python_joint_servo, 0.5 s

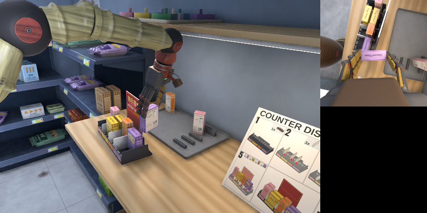R joints 2 12 17 74 19 81 -104, 627 63 212, -4 31 -95, 99 14 0, 78. Torso joints 42. Base. Camera 102 -551 565, 63 67 -39, 73 -68 2
arm.servo_j([0.042, 0.202, 0.305, 1.283, 0.323, 1.411, -1.813])
arm.gripper.move(0.078)
torso.move(0.042)
base.move(0.000, 0.000, 0.000)

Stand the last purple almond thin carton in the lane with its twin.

arm.servo_j([-0.021, 0.215, 0.298, 1.266, 0.228, 1.605, -2.385])
arm.gripper.move(0.071)
